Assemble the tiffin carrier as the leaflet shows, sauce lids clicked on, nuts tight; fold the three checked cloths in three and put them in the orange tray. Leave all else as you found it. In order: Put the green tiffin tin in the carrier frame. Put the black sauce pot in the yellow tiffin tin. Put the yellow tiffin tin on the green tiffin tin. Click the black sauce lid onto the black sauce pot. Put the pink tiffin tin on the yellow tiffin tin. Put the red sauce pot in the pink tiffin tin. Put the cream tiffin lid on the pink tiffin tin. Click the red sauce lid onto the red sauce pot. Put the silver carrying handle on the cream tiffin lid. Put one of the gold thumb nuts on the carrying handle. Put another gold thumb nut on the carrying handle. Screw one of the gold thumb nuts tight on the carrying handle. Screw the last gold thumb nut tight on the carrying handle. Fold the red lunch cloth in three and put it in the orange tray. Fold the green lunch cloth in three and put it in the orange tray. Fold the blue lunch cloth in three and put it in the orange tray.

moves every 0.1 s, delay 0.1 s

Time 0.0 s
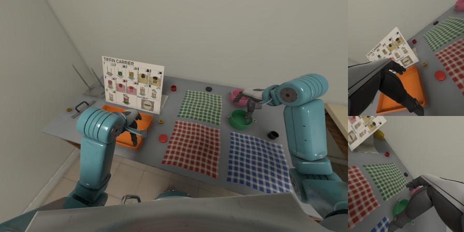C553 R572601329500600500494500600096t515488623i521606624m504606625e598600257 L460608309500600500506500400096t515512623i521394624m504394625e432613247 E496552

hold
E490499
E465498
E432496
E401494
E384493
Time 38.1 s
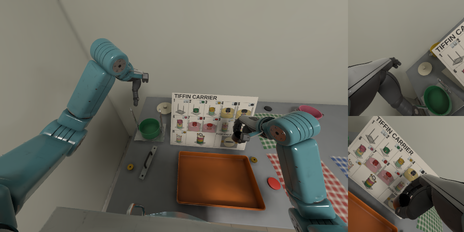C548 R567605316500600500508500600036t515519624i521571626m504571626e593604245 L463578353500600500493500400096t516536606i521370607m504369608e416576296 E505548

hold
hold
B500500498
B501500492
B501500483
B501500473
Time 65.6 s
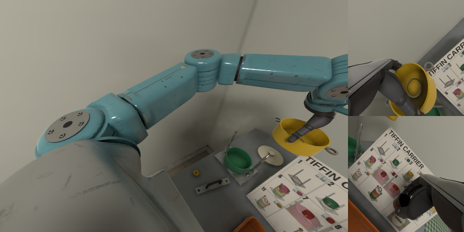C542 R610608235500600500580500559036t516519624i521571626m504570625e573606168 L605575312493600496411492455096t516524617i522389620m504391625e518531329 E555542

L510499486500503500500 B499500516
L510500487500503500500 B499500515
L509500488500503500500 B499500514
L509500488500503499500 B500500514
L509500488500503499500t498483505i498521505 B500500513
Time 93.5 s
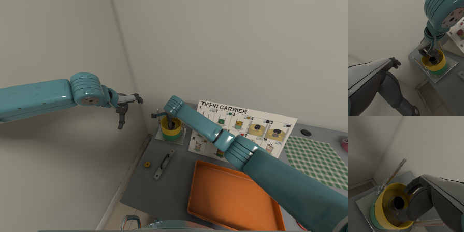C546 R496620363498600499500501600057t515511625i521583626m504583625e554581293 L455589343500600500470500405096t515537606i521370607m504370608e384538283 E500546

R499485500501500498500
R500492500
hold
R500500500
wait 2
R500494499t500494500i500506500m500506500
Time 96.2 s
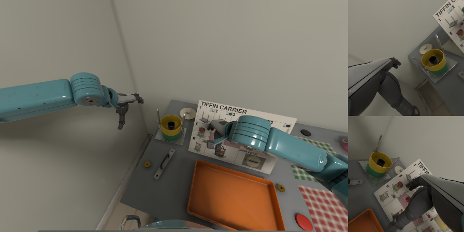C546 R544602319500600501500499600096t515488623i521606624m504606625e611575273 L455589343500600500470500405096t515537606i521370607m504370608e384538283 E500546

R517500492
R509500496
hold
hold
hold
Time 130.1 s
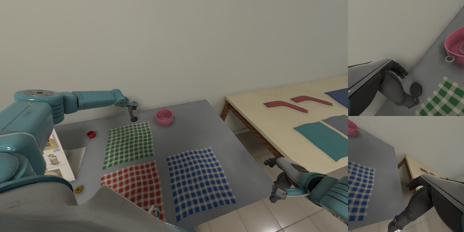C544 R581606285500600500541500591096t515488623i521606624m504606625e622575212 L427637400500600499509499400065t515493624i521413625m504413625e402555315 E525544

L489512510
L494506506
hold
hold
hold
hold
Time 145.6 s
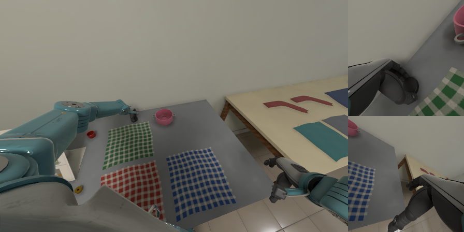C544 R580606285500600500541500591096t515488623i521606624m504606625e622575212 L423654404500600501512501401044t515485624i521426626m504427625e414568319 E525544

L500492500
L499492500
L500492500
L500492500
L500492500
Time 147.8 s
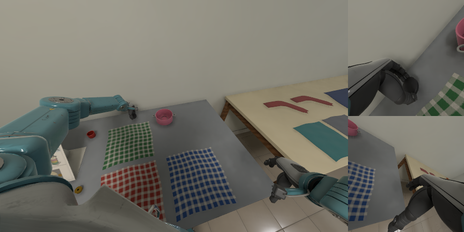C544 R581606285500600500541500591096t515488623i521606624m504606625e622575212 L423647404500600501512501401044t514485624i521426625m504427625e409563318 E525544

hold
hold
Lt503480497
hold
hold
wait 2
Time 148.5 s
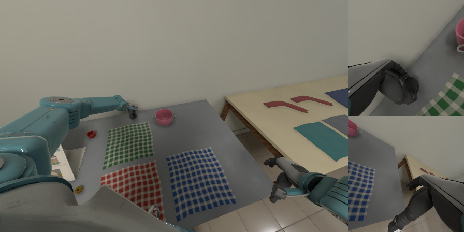C544 R581606285500600500541500591096t515488623i521606624m504606625e622575212 L423647404500600501512501401044t515485624i521426625m505427625e409563318 E525544

hold
hold
hold
hold
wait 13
L504498498500502500500
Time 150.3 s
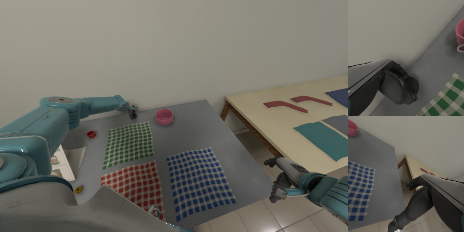C544 R581606285500600500541500591096t515488623i521606624m504606625e622575212 L423647404500600501512501401044t515485625i521426625m505427625e409563318 E525544

L509495494500503500500
L514491489500504500500
L518488486500506500500
L523486483500507500500
L526484481500508500500
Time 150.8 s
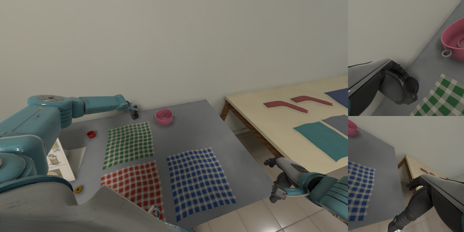C544 R581606285500600500540500591096t515488623i521606624m504606625e622575212 L431642398499600501503501400044t515485625i521426625m505427625e404559315 E525544

L528483480500508500500
L528483480499508500500
L528484480499509500500e493489497
L527483480499509500500
L527483480500508499500
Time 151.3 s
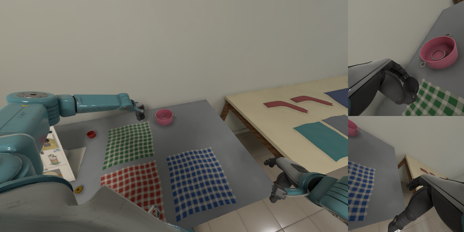C544 R581606285500600500541500591096t515488623i521606624m504606625e622575212 L445634389499600501489501401044t515485625i521426625m505427625e399556313 E525544

L527484480500508499500
L528484480499509500500
L528483480499509500500
L528483480499508500500
L527483480500508500500
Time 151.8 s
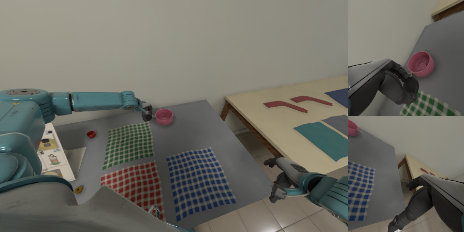C544 R581606285500600500541500591096t515488623i521606624m504606625e622575212 L459625378500600501474501403044t515485625i521426625m505427625e397553313 E525544

L527484480500509500500
L527484480499509500500e503493504
L528483480499508500500
L528483480500508500500
L528483479500509500500
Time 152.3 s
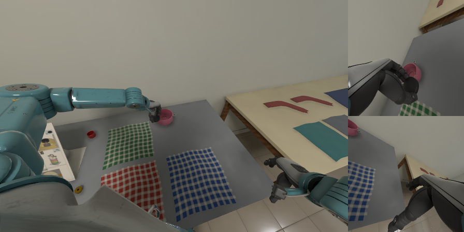C544 R581606285500600500541500591096t515488623i521606624m504606625e622575212 L474616368500600501460501408044t515485625i521426625m505427625e399550314 E525544

L528484479499509500500
L528483480499508500500
L527484481500508500500
L524485482500508500500
L521487484499507500500
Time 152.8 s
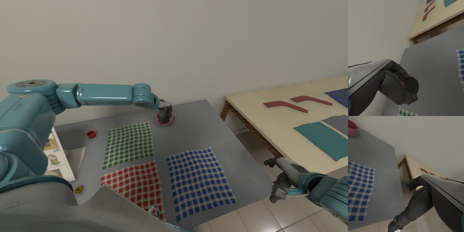C544 R581606285500600500541500591096t515488623i521606624m504606625e622575212 L488607357500600501446501416044t515485625i521426625m505427625e404549318 E525544

L516490488499505500500e509494506
L512493492500503499500
hold
hold
L500500500
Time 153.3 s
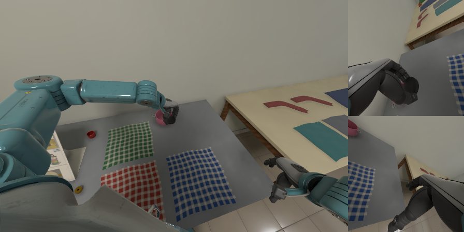C544 R580606285500600500540500591096t515488623i521606624m504606625e622575212 L495603353500600501441501420044t515485625i521426625m505427625e408547321 E525544

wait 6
B500500504
B500500512
B500500522
B500500531
B500500540
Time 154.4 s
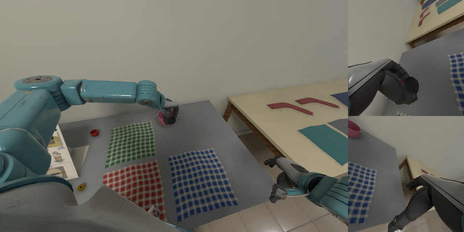C544 R580606286500600500540500592096t515488623i521606624m504606625e622575214 L493603353500600501442501419044t515485625i521426625m505427625e407547320 E525544

B501500548
B501500555
B501500561
B500500567
B500500571
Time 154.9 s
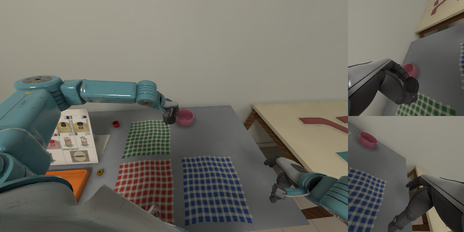C543 R580605287500600500539500592096t515488623i521606624m504606625e622574215 L493602354500600501442501419044t515485625i521426625m505427625e406546320 E525544

B500500575
B501500578
B501500579
L500500500500500501500 B501500579
B500500579
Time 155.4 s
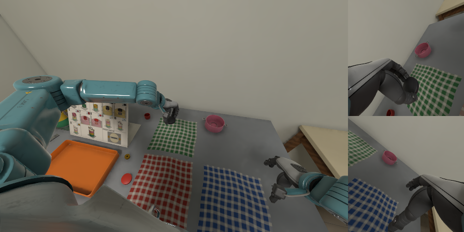C545 R579608287500600500536500593096t515488623i521606624m504606625e623577221 L490605351500600501444501417044t515485625i521426625m505427625e401549312 E525544

B500500577
B501500574
B501500569
B500500564
B500500558
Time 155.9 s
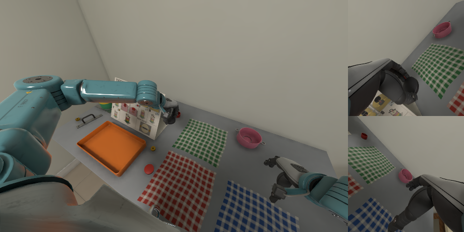C543 R579604286500600500539500592096t515488623i521606624m504606625e622574214 L493601353500600501442500419044t515485625i521426625m505427625e406546319 E525544

B501499552
B501499544
B500500536
B500500527
B500500517
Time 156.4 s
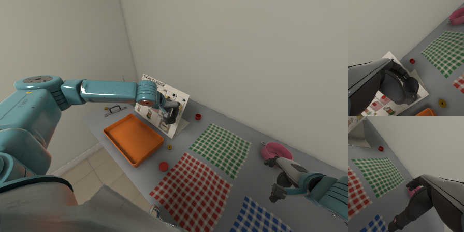C544 R581606285500600500540500592096t515488623i521606624m504606625e623575212 L495603352500600501441500419044t515485625i521426625m505427625e409547320 E525544

B500500508
hold
hold
hold
hold
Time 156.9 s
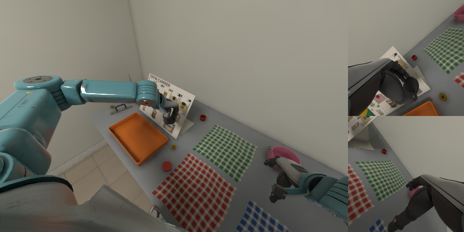C544 R582606284500600500541500591096t515488623i521606624m504606625e623575211 L497603352500600501440500420044t515485625i521426625m505427625e410547321 E525544

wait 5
E498500
E482500
E453500
E420500
E395500
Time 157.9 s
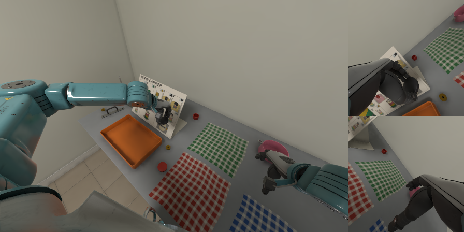C544 R578606289500600500534500594096t515488623i521606624m504606625e624575220 L488603352500600501446500416044t515485625i521426625m505427625e404547314 E518544

E385500
E394500
E420500
hold
hold
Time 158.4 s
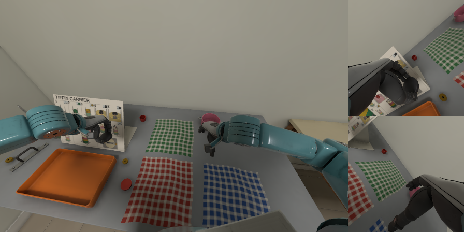C544 R532607318500600500480500598096t515488623i521606624m504606625e607576283 L423604324499600500498500400044t515485625i521426625m505427625e370548248 E486544

hold
hold
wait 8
Ri500501500
Rt500494498i500507497m500504498
Rt499487493i500515491m500512493
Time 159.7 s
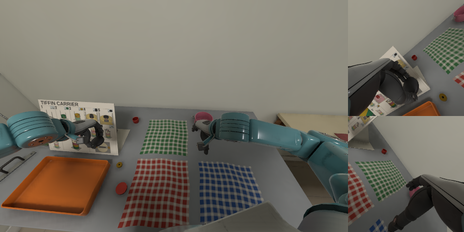C544 R530606323500600500471500596096t515488623i521606624m504606625e609575295 L421602319499600500507500400044t515485625i521426625m505427625e376547238 E485544

Rt501480488i499518488m500516490
Rt500483487i500517487m500516488
Rt501489490i500511490
Rt500494494m500509492
hold
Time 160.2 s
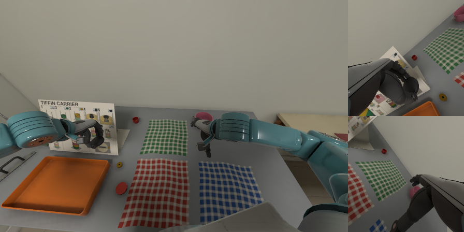C544 R530606323500600500471500596096t515465608i521628609m504625612e609575295 L421602319499600500507500400044t515485625i521426625m505427625e376547238 E485544

Rt500499498m500504497
R501501502
R503502508500501500500
R506504515500503500500
R509505522500505500500
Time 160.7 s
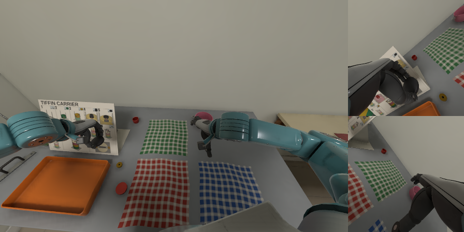C544 R531606325500600500473500596096t516464606i521629607m504630608e610574294 L421602319499600500507500400044t515485625i521426625m505427625e376547238 E485544

R511507528500506500500
R513509534500506500500
R515510537500506500500
R516510539500507500500
R515509538501508500500 Lt501481496i500512498m500508498
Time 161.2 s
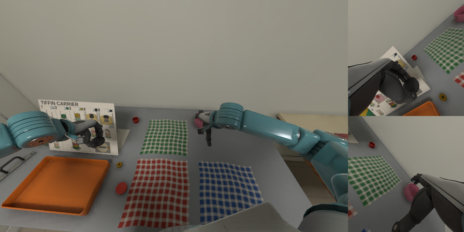C544 R537610340500600500482501598096t516464606i521629607m504630608e611573294 L421602319499600500507500400040t515482624i521429625m505427625e376547238 E485544

R515509538501507500500
R515509538501507500500
R515510538501507500500
R514510538501508500500
R514510538500509500500
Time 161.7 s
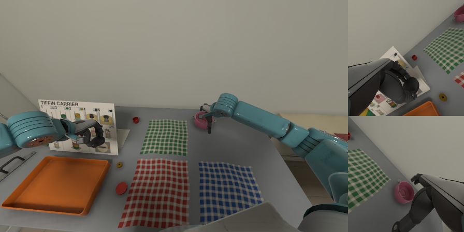C544 R544615361500600500495500600096t516464606i521629607m504630608e607574297 L421602319499600500507500400039t515482624i521429626m504427626e376547238 E485544

R514510538500509500500e486500512
R514513537501509500500
R512515537501508500500
R509518536501508500500
R507519534501508500500
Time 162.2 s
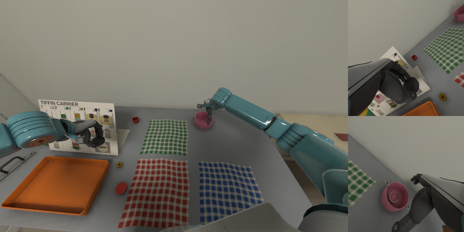C544 R552622383500600499512501599096t516464606i521629607m504630608e596576304 L421602319499600500507500400039t515481624i521429626m504427626e376547238 E485544

R506519530501508500500
R505515525501507499500
R503512518501505499500
R502507512501503500500
R501504505500502500500
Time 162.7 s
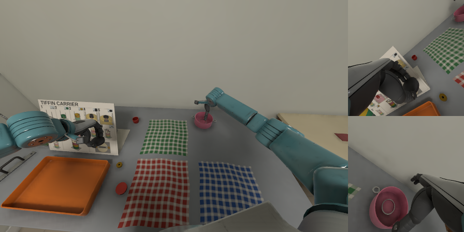C544 R554630396500600500524500597096t516464606i521629607m504630608e584577309 L421602319499600500507500400039t515481624i522429626m504427626e376547238 E485544

hold
hold
hold
L488519494t501484497i499512497
L476538488t500485497i499511497
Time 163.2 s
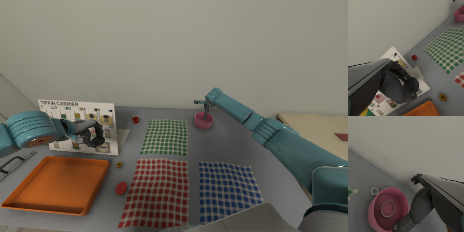C544 R554631397500600500525500597096t516464606i521629607m504630608e584577309 L421602319499600500507500400039t515481624i522429626m504427626e376547238 E485544

L470547485t500486498i499510498m500507498
L470546486t500492499i500498500
L471546486t499495499i500494501
L471546486m501510496
L471546486t499497500i500499501m501509497e499508488
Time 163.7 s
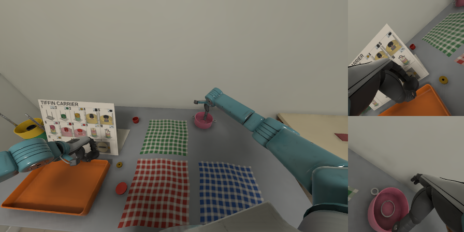C544 R554631397500600500525500597096t516464606i521629607m504630608e584577309 L407625312499600500507500400034t516479624i521435624m504424627e374553228 E485544

L470544486t499498500i500499501m501507498e500507492
L463536487t499496500i500501500
L455528488t499493499m500507498
L450518491t500492499
L449512492500500500500t500490499i500502500m500507498
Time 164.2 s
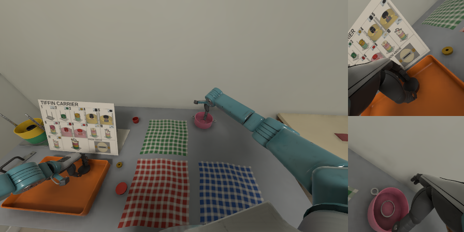C544 R554631397500600500525500597096t516464606i521629607m504630608e584577309 L389645305500600500507500400037t515482624i521433625m504426626e374557222 E485544

L454507495m501508498
L462504498t500489498i500503499
L478501500t500488498i500504499m501511497
L492500500m500512497
Lt500493499i500499501m500511497
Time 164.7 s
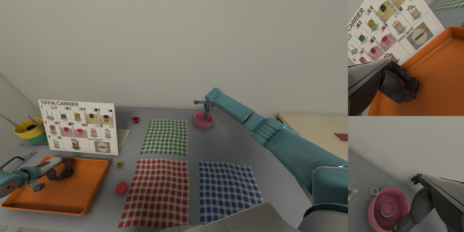C544 R554631397500600500525500597096t516464606i521629607m504630608e584577309 L368649302500600500507500400034t515480624i521437624m505425626e373553225 E485544

L500500500
Lt500492499
Li500499500
L500501500
L500502500
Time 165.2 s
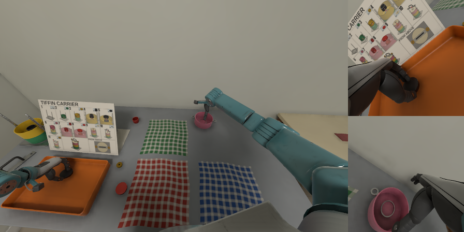C544 R554631397500600500525500597096t516464606i521629607m504630608e584577309 L368649302499600500507500400035t515480624i521436625m504426626e373553225 E485544

L500503500
L500503500
Lt500496499m500505498
Lt500499500m500499500
Lt500501500i500499500
